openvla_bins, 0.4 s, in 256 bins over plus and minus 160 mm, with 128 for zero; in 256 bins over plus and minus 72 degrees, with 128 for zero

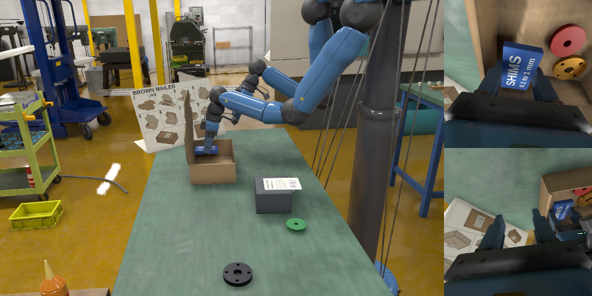R 60 -143 1531, -39 86 34, 4 38 -92, 50. L -62 -2 1442, -22 90 37, 3 38 -92, 54. Base. Camera 616, -4 -92 -38

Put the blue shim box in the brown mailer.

128 128 128 128 128 128 136 129 157 140 128 128 128 116 128 128 128
